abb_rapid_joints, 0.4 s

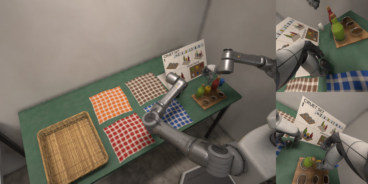R joints 76 52 -55 106 -124 95 -105, 625 -125 220, -1 1 -100, 98 -19 -1, 54, tips 13 16 134, 25 86 135, 7 86 135, -11 87 131. L joints 60 36 -56 94 70 -60 -1, 695 29 80, 0 0 -100, -45 89 0, 50, tips 13 -19 134, 25 -84 136, 6 -85 135, -11 -85 131. Torso joints 688. Base. Camera -28 629 1165, 59 -21 -78, -36 -93 -1
T_ROB_R: MoveAbsJ [75.8,51.5,-54.7,106.4,-123.9,94.5,-104.6], vmax, fine, tool0;
T_ROB_R: g_MoveTo 53.7;
T_ROB_R: Set_thumb [12.9,16.0,133.9];
T_ROB_R: Set_index [25.2,85.6,135.5];
T_ROB_R: Set_middle [6.7,86.2,135.4];
T_ROB_R: Set_ring [-11.1,86.7,131.5];
T_ROB_L: MoveAbsJ [60.3,36.2,-55.9,93.7,70.1,-60.2,-0.6], vmax, fine, tool0;
T_ROB_L: g_MoveTo 49.9;
T_ROB_L: Set_thumb [13.3,-18.7,134.0];
T_ROB_L: Set_index [24.8,-84.3,135.5];
T_ROB_L: Set_middle [6.4,-85.2,135.2];
T_ROB_L: Set_ring [-11.1,-85.3,131.4];
Set_torso [688.2];
Set_base [0.0,0.0,0.0];

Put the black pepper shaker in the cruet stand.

T_ROB_R: MoveAbsJ [75.4,59.9,-51.8,104.7,-118.8,90.4,-113.9], vmax, fine, tool0;
T_ROB_R: g_MoveTo 53.6;
T_ROB_R: Set_thumb [13.1,16.4,133.9];
T_ROB_R: Set_index [25.1,85.3,135.5];
T_ROB_R: Set_middle [6.7,86.3,135.4];
T_ROB_R: Set_ring [-11.1,86.9,131.5];
T_ROB_L: MoveAbsJ [59.1,35.6,-56.5,92.9,69.1,-59.0,-1.2], vmax, fine, tool0;
T_ROB_L: g_MoveTo 50.8;
T_ROB_L: Set_thumb [12.6,-17.0,133.8];
T_ROB_L: Set_index [24.6,-84.6,135.5];
T_ROB_L: Set_middle [6.2,-84.5,135.2];
T_ROB_L: Set_ring [-11.2,-85.1,131.4];
Set_base [-0.1,0.0,0.0];
